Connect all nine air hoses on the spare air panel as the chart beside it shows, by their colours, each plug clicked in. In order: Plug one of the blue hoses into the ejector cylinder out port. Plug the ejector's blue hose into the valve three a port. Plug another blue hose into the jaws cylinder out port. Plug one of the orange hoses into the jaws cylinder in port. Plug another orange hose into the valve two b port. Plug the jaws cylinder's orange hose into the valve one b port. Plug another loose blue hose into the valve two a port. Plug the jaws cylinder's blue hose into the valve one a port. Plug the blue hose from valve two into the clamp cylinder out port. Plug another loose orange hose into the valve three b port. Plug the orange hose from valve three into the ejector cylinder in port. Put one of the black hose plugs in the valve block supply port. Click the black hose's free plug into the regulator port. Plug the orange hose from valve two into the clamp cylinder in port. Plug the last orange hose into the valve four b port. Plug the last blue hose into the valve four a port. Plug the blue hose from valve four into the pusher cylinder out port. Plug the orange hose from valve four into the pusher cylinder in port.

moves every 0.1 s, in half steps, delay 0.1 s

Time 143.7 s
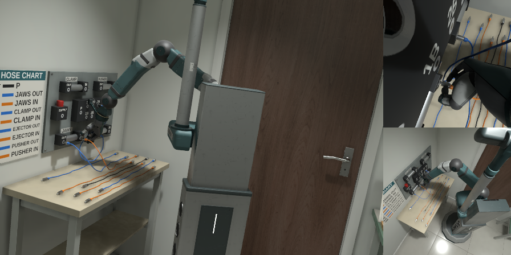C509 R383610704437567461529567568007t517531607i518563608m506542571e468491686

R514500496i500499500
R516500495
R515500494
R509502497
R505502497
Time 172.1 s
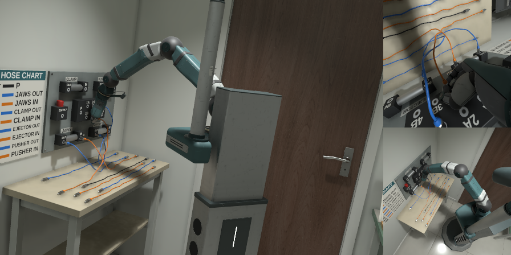C509 R392585725472560575476571434000t517534606i518557608m506537572e477487668

hold
R501498496
R496500499
R496500501
R495500503
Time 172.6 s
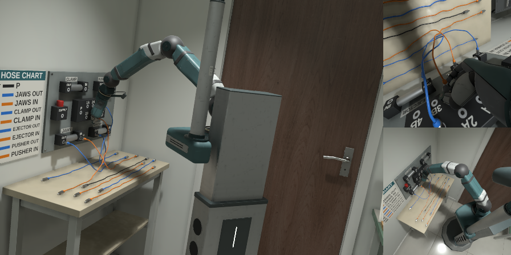C509 R392585724472560575476571434000t517534606i518557608m506537572e477486668

R495500503
hold
hold
R503500499
R507498498
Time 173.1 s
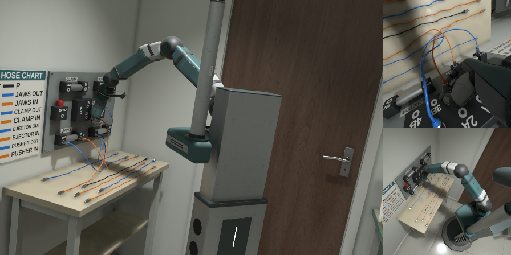C509 R392585724472560575476571434000t518534606i518557608m506537572e477486668

R508500501
R504500506
R500500506
R494500504
R493500502
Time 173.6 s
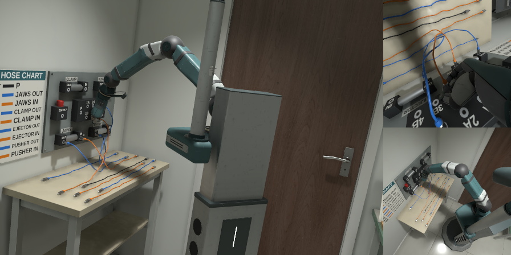C509 R392585725472560575476571434000t517534606i518557608m506537572e477487668

R496498501
R497498501
hold
hold
hold
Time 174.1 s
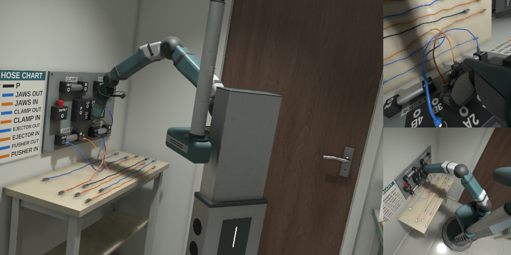C509 R392585725472560575477571434000t517534606i518557608m506537572e476487668

R504498499
R509500497
R508502496
R501502498
R496502499
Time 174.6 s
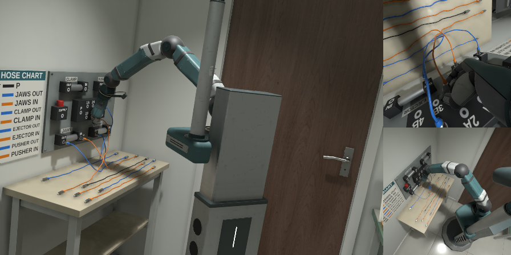C509 R393585724472560575476571434000t517534606i518557608m506537572e477486668

R495502503
R495500503
R495498503
hold
R498500499
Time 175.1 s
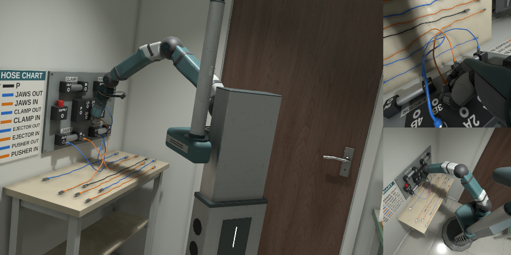C509 R391586725472560575476571434000t518534606i518557608m506537572e476487668

hold
hold
hold
R498498499t500503499i501496498m500506502
R496496499t501512495i502489494m500505501
R497494497t502519489i504482488m501503500
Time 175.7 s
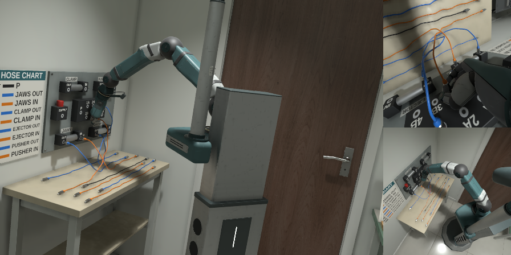C509 R391585725472560575476571434000t518534606i518557608m506540573e476487668

R498494499t503522487i505480486m501500497
R496496501i505479485
R491496503m500500497
R486496504m500500497
R486494504m500500497
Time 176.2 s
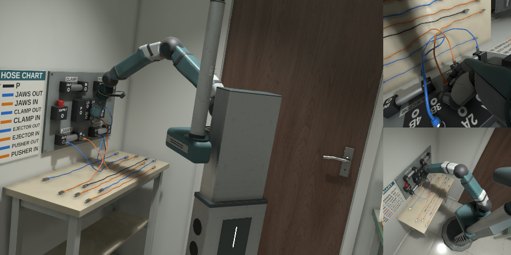C509 R390585725472561574477571434000t519535606i518557609m507541569e476488668

R489496503
Rt501521487m500500497
R495496503
R500496500
Rm500501499
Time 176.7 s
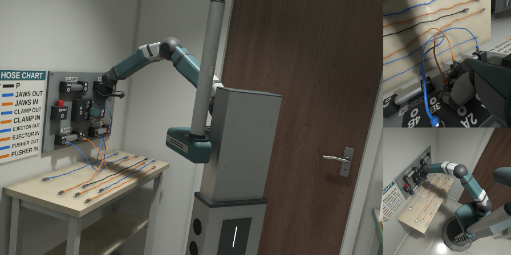C509 R390585725472560575477571434000t519535606i518557609m507541565e476488668

hold
hold
R500496500m500502499
R502494501
R499494502
R495494503m500501499
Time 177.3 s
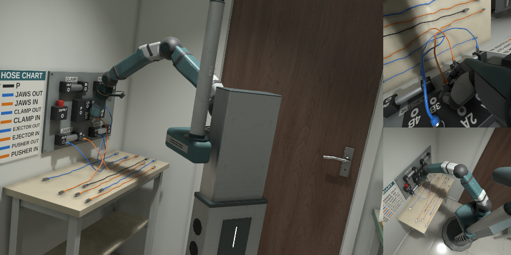C509 R390585725472561575477571434000t519535607i518558609m507544563e476488668

R491494503
R486494504
hold
hold
R493494502
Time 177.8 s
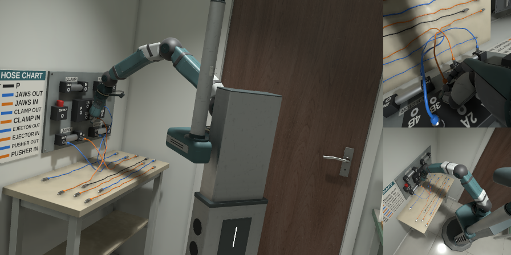C509 R390585725472561574477571433001t519535606i518558609m507545563e475488669

R497494501
hold
R497496501
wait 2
R498496499t500511494i502488493
R500498500t500501500i500499500
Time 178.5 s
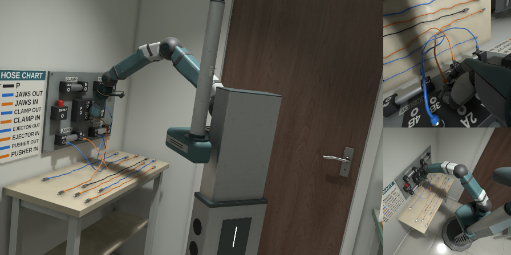C509 R390585725472561575477571434001t519535606i518558609m507545563e476488668

Rt500498500i500502500
R500498500t500495501i500504500
R505500497t500496499
R512502496t500497500
R515502494t500500499i500503499m500499502
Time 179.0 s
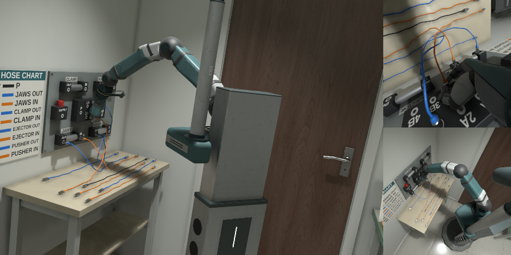C509 R391585724472560575476571434007t519531606i518562609m507545563e477487668

R515502494i500502499m500499506
Rt499501500i500501499m500498507
R504500499m499499507
Ri500499500m499500506
hold
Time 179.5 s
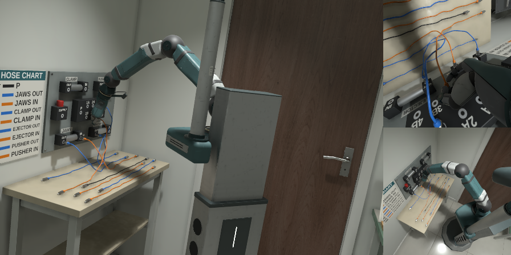C509 R393585724472560575476571434007t518531606i518563608m506543571e478485668

R500500500
hold
Rt500504500i500495500
R500500500
R500502500t500504500i501494500
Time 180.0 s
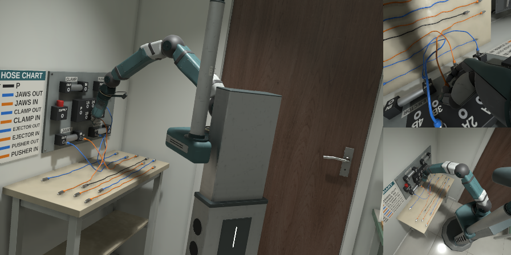C509 R393585724472560575476571434003t518534606i518560608m506543573e478485668

Ri501494500
R500500500t500497500i500499499
Rt500501498i500497497
Rt501506496i501494495m500500497
Rt501509495i502492495
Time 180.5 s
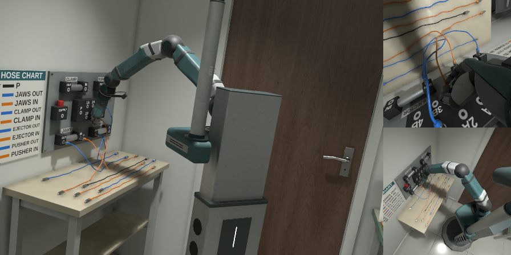C509 R393585724472560575476571434000t518535606i519556607m506543573e477485668

Rm500500497
Rt501509496i502491496m500500497
Ri501491496m500500497
Rm500500497
R500496500m500500497
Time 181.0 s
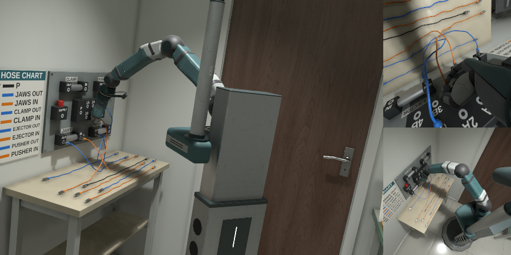C509 R393585724472560575476571434000t518535606i520556608m506543568e477485668

R497496501t501508496i501492496m501500497
R495496503m501500497
R493498502
R493498502t501509496i501491495m500501498
hold
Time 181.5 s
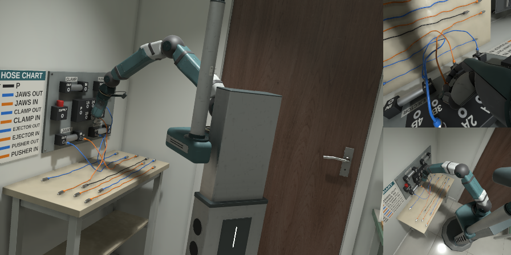C509 R393585724472560575476571434000t519535606i520556608m507543564e477486668

R495498503
hold
hold
R492500504t500513493i501487492m500501500
R488500504t501516491i502484490
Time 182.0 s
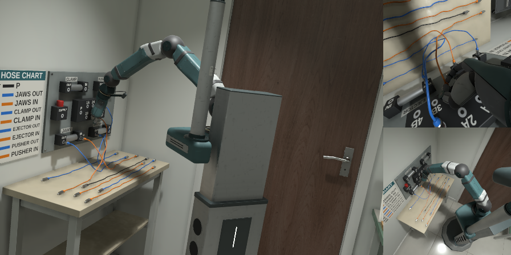C509 R393585724472560575477571434000t519536606i520556608m507544563e477486668

R485498506
R482494509
R480494510i504484490
R478494509
R488498504
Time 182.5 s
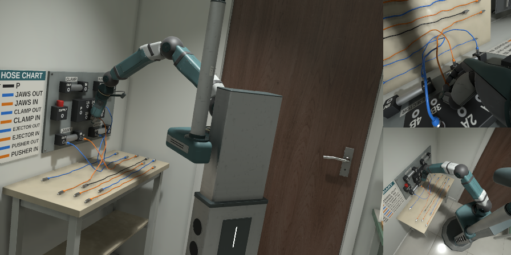C509 R391585724472561574477571433000t519536606i519556607m507545563e476487668

R492496504
hold
hold
R502498501t501514492i503486491
R507498498t501513493i503487492
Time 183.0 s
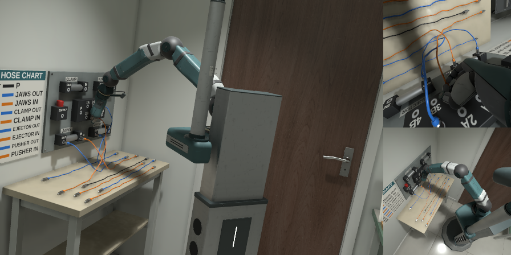C509 R391585724472560575477571434000t518536606i519556608m507545563e477487668

R509498499t501511494i503488493
hold
Rt501510494i502489493
Rt501510495
Rt501507496i502492495
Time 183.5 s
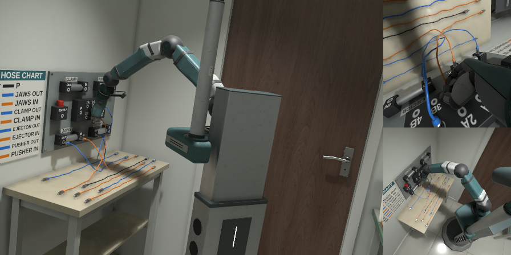C509 R392585724472560575476571434000t517536605i522554607m507545563e477486668

Rt500502499i497498499
Rt500498500i496504501
Rt500495501i498506501
Rt500493502i499507501
Rt500491502i498511500m500499505
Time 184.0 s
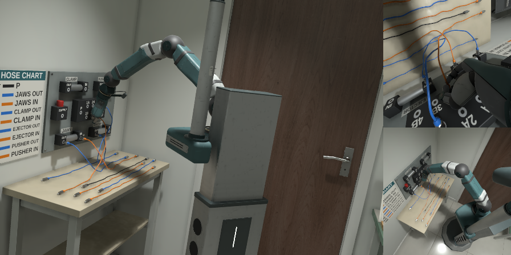C509 R393584724472560575476571434005t518532606i519559608m507545563e477486668

Rt500496500i499507500m500500506
Rm500500506
Rm499500506
hold
R501498498m500499504
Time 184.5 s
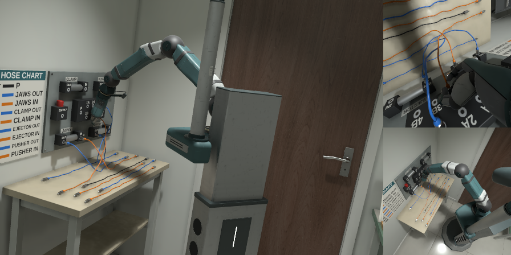C509 R393585724472560575476571434012t518529606i518566608m506544572e477486668

R504492489
R511486480500498500500
R527484475
R547486472
R571490471499508504500
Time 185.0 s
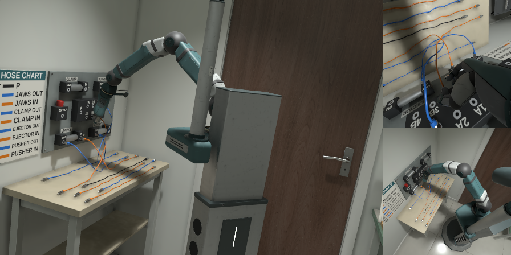C509 R398582719471560574477571434011t518529606i518566608m507544574e482479664

R589496473497516508500
R596500479496524511500
R595504488493530515500
R589508498493534515500
R584512507493534515500
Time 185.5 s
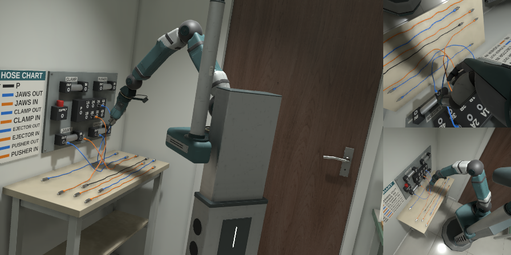C509 R424582714482560578453564439011t518529606i518566608m507544574e496467660

R576516517495532515500
R571518526496534513500
R564520534496534513500
R558522541496534513500
R552526545496534513500
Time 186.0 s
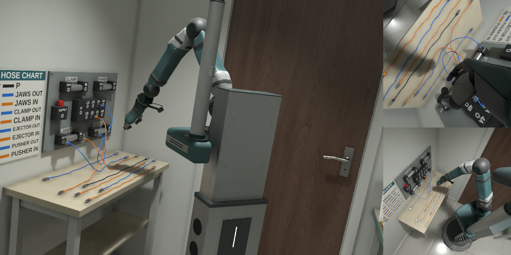C509 R443587721498563578428553455011t518529606i518566608m507544574e502465663

R546526551497534516500
R540530556497534516500
R537532561497532516500
R531534565497532516500
R524536567496532518500
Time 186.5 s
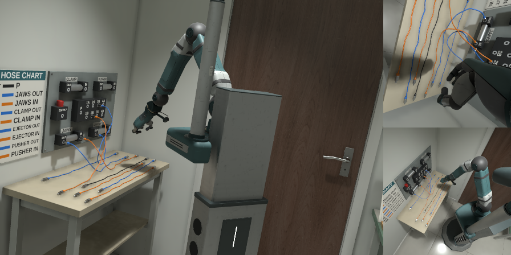C509 R454596736513567573410539480011t518529606i518566608m507544574e501470674

R518538572498532518500
R513540574498530518500
R506542578499530521500
R497546579499530523500
R488550580499528523500
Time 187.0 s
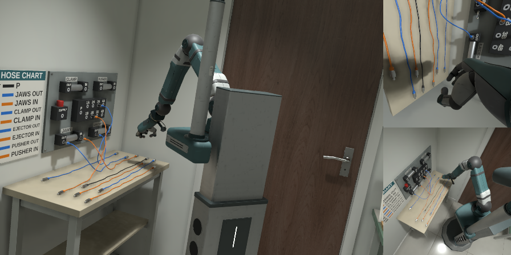C509 R456608756521572566403521507011t518529606i518566608m507544574e498483689

R479552582498526525500
R469556578497524527500
R458558575499522527500
R447556564500518525500
R442552552499512521500
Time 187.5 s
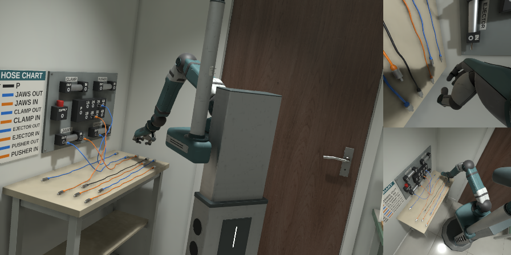C509 R447623777517578560404499529011t518529606i518566608m507544574e493506701

R448542535500506513500
R458530520500500506500
R473514506
hold
R496500499
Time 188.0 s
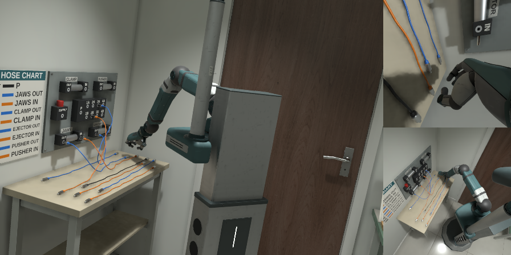C509 R439630783514580559405493531011t518529606i518566608m507544574e489517703

hold
hold
hold
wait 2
R504512508
R508526515500502500500
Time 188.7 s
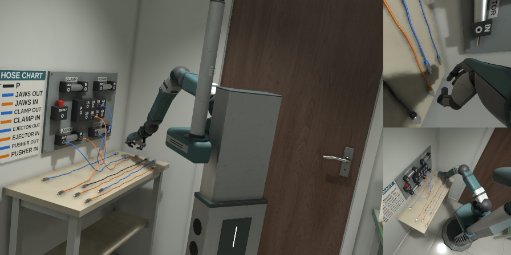C509 R439631783514580559405493531011t518529606i518566608m507544574e489518704

R509540522500502500500
R510546527500504500500
R509542522
R506534513
R504526508502500501500
